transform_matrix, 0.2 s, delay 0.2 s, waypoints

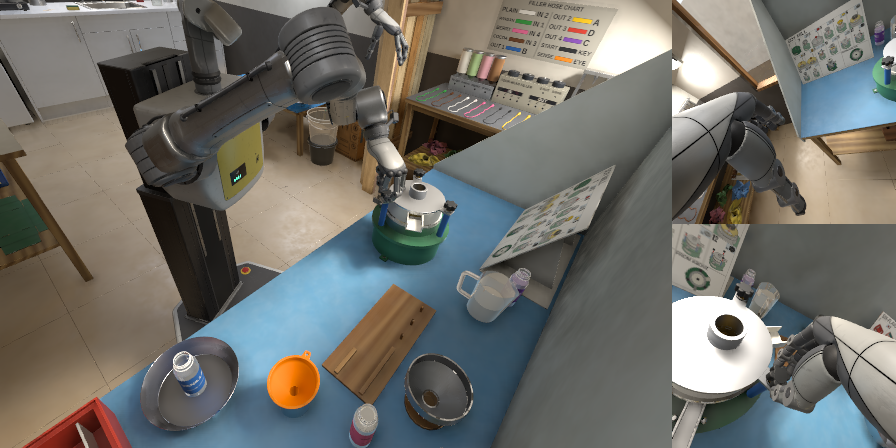R 526 45 983, 0 -1 -100, 74 -67 0, 21, tips 15 29 134, 27 67 135, 6 65 133, -11 47 60. L 385 555 1197, 0 0 -100, -100 0 0, 104, tips 9 10 133, 25 -112 135, 7 -113 135, -11 -113 131. Base. Camera 575 -679 1464, -19 74 -65, 95 30 7
right matrix: 0.674 0.739 0.001 0.526 0.739 -0.674 -0.006 0.045 -0.004 0.004 -1.000 0.983; gripper: 0.021; thumb: 0.015 0.029 0.134; index: 0.027 0.067 0.135; middle: 0.006 0.065 0.133; ring: -0.011 0.047 0.060
left matrix: 0.000 -1.000 -0.001 0.385 -1.000 0.000 -0.001 0.555 0.001 0.001 -1.000 1.197; gripper: 0.104; thumb: 0.009 0.010 0.133; index: 0.025 -0.112 0.135; middle: 0.007 -0.113 0.135; ring: -0.011 -0.113 0.131
base: 0.000 0.000 0.000

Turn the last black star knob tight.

right matrix: 0.678 0.735 -0.008 0.528 0.735 -0.678 -0.004 0.048 -0.008 -0.003 -1.000 0.983; gripper: 0.023; thumb: 0.015 0.028 0.133; index: 0.028 0.068 0.135; middle: 0.006 0.067 0.134; ring: -0.011 0.046 0.060
left matrix: 0.000 -1.000 -0.001 0.386 -1.000 0.000 -0.001 0.555 0.001 0.001 -1.000 1.196
